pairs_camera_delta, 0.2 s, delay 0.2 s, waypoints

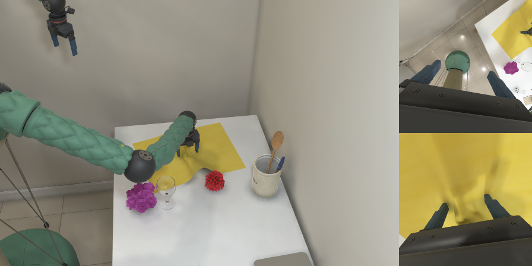R -59 94 2015, -1 74 68, 94 -22 25, 84. L -575 -364 1740, -1 74 67, 80 41 -44, 110. Camera 1446, 1 -74 -67

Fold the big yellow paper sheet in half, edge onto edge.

R: position x=+0 y=+7 z=+6 rotation rx=+0.4 ry=+0.2 rz=+0.0 | L: position x=+0 y=+0 z=+0 rotation rx=+0.0 ry=+0.0 rz=-0.1
